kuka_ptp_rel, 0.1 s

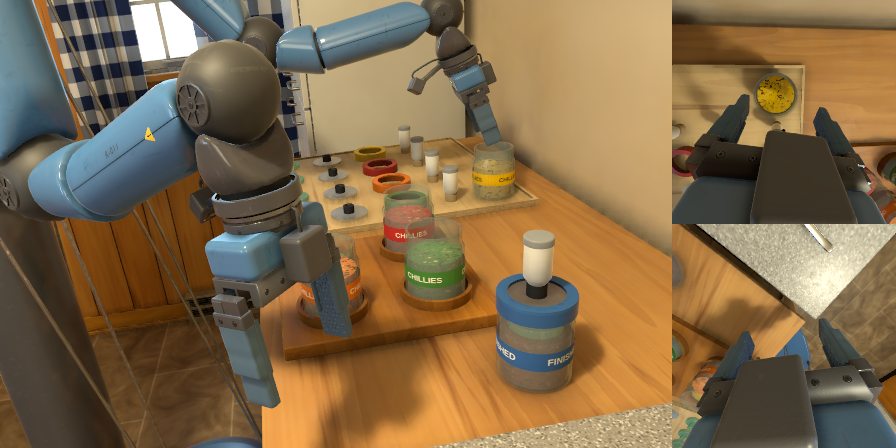R joints 36 -2 116 0 -106 0, 371 -430 125, 11 -8 -99, -60 -80 0, 94. L joints -4 33 68 1 -80 -1, 702 169 139, 34 -4 -94, -8 -100 1, 94. Torso joints 829. Base. Camera 416 -826 410, -1 92 -39, 99 -4 -10

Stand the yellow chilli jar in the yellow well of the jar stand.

L: PTP_REL {A1 0.21, A2 0.45, A3 -1.24, A4 -0.25, A5 0.87, A6 0.10}
L: GRIP(94.0)
